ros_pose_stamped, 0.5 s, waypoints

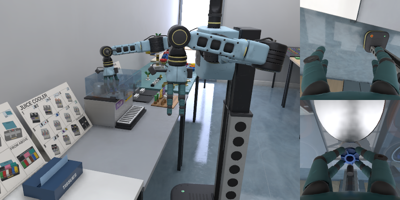R 594 -139 218, -16 6 -99, -20 -98 -3, 22, tips 18 -19 130, 19 20 130, -19 20 130, -19 -22 130. L 236 528 377, 0 0 -100, 0 -100 0, 112, tips 19 66 131, 19 -66 131, -19 -66 131, -19 66 131. Base. Camera 259 1354 677, 7 -94 -33, -100 -8 2
right_pose: {position: {x: 0.5943, y: -0.1394, z: 0.2176}, orientation: {x: -0.992, y: 0.097, z: 0.081, w: 0.023}}
right_gripper: {position: 0.0224}
right_thumb: {thumb_x: 0.0185, thumb_y: -0.0190, thumb_z: 0.1298}
right_index: {index_x: 0.0186, index_y: 0.0197, index_z: 0.1302}
right_middle: {middle_x: -0.0186, middle_y: 0.0203, middle_z: 0.1303}
right_ring: {ring_x: -0.0186, ring_y: -0.0217, ring_z: 0.1304}
left_pose: {position: {x: 0.2357, y: 0.5284, z: 0.3772}, orientation: {x: 1.000, y: 0.000, z: -0.001, w: 0.001}}
left_gripper: {position: 0.1117}
left_thumb: {thumb_x: 0.0186, thumb_y: 0.0661, thumb_z: 0.1310}
left_index: {index_x: 0.0186, index_y: -0.0661, index_z: 0.1310}
left_middle: {middle_x: -0.0186, middle_y: -0.0661, middle_z: 0.1310}
left_ring: {ring_x: -0.0186, ring_y: 0.0661, ring_z: 0.1310}
base: {forward: 0.0000, left: 0.0000, turn_left: 0.000}

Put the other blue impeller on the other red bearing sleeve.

right_pose: {position: {x: 0.5916, y: -0.1385, z: 0.2098}, orientation: {x: -0.993, y: 0.097, z: 0.064, w: 0.022}}
right_gripper: {position: 0.0076}
right_thumb: {thumb_x: 0.0185, thumb_y: -0.0136, thumb_z: 0.1283}
right_index: {index_x: 0.0186, index_y: 0.0079, index_z: 0.1262}
right_middle: {middle_x: -0.0186, middle_y: 0.0089, middle_z: 0.1264}
right_ring: {ring_x: -0.0186, ring_y: -0.0081, ring_z: 0.1256}
left_pose: {position: {x: 0.2356, y: 0.5282, z: 0.3774}, orientation: {x: 1.000, y: 0.000, z: -0.001, w: 0.001}}
base: {forward: 0.0000, left: 0.0001, turn_left: 0.000}
